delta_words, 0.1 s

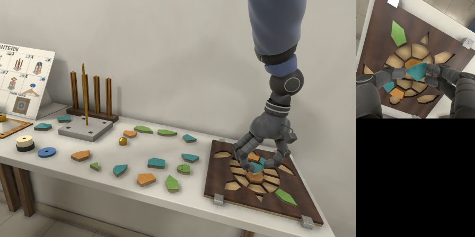R 282 349 510, -1 100 0, -99 -1 -17, 41, tips 0 -32 159, 15 31 160, -15 31 160. Base. Camera 409, 5 39 92, 99 -11 0

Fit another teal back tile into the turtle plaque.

R right 36 down 8 near 21 ccw 1 close 15t500504498i500498499m500497499 B500500500
